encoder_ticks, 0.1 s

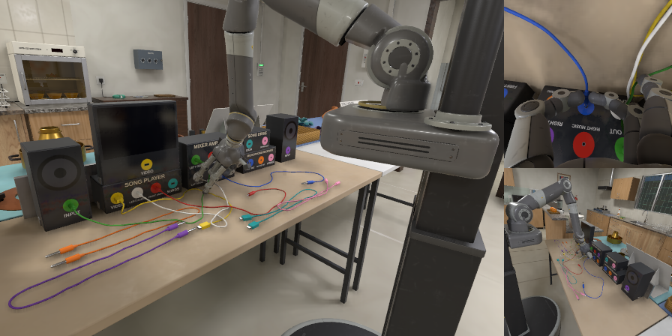R joints -11 56 -21 118 -8 -22 -54, 610 -116 47, 44 -20 -88, 25 96 -9, 5, tips 0 -18 158, 30 95 176, 0 11 161, -30 94 177. Torso joints 867. Base. Camera -7 718 437, 47 -82 -32, -86 -51 4
1918,2688,1809,3390,1952,1797,1438,5,0,-18,158,30,95,176,0,11,161,-30,94,177,867,0,0,2048

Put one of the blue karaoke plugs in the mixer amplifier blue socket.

1926,2688,1815,3370,1939,1822,1438,0,0,5,142,30,94,177,0,-25,132,-30,94,176,867,0,0,2048
